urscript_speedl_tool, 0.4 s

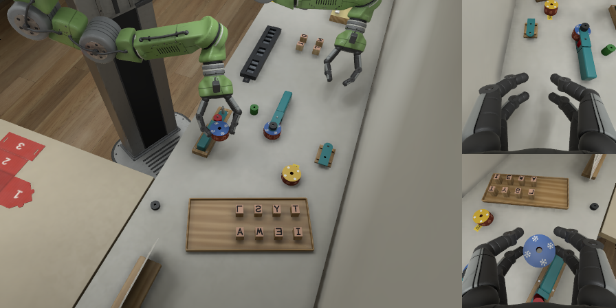R -30 755 595, 10 74 -66, -99 0 -14, 48, tips 18 -32 147, 18 32 146, -18 33 147, -18 -33 147. L 345 778 819, -24 75 -61, -93 0 37, 35, tips 18 26 147, 18 -25 146, -18 -25 147, -18 25 146. Base. Camera 874, 0 83 56, 100 0 0

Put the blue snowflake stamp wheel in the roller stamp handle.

speedl(in_tool([-0.193, -0.037, -0.127, -0.04, 0.00, 0.03]), a=5) # right
rq_move(158) # right
set_thumb([0.000, 0.000, 0.000]) # right
set_index([0.000, 0.000, 0.000]) # right
set_middle([0.000, -0.003, 0.000]) # right
set_ring([0.000, 0.000, 0.000]) # right
speedl(in_tool([0.000, 0.000, 0.000, 0.00, 0.00, 0.00]), a=5) # left
rq_move(185) # left
set_thumb([0.000, 0.000, 0.000]) # left
set_index([0.000, 0.000, 0.000]) # left
set_middle([0.000, 0.000, 0.000]) # left
set_ring([0.000, 0.000, 0.000]) # left
set_base([0.000, 0.000, 0.000])
